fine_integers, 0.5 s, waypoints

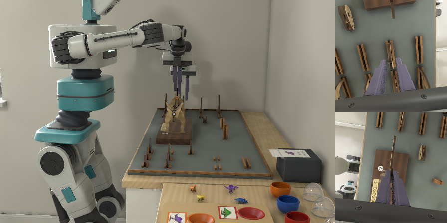R 405 185 194, -2 26 -97, 100 7 0, 5. L 408 412 110, 0 0 -100, -100 -7 0, 24. Base. Camera 612 -1636 466, -13 97 -20, 99 14 1
40456,18523,19413,-20023,-21490,-2612,536,40774,41247,10951,22972,-21396,-1,2362,0,0,0

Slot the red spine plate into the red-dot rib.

40454,18431,17502,-20028,-21493,-2615,44,40806,41221,10044,22973,-21405,16,2362,-2,5,-3
